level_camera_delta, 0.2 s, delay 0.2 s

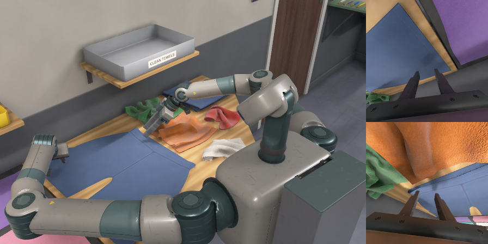R -169 967 1362, -65 76 -4, 6 0 -100, 51. L -519 957 1131, -18 79 59, -95 1 -30, 49. Base. Camera 1015, 0 56 83, 100 0 0

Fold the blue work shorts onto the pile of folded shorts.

R454511521500503500500 L429520542503514502500 B500500500
